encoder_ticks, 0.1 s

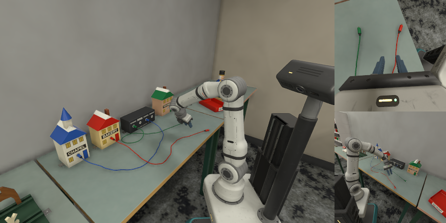R joints 48 6 119 -40 64 114, 230 -382 85, -45 -37 -81, -63 78 0, 32. Torso joints 351. Base. Camera 421 657 673, -4 -90 -42, -100 3 2
2595,2112,3401,1591,2775,3344,32,351,0,0,2048

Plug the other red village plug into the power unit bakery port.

2683,2123,3400,1594,2782,3375,32,351,0,0,2048
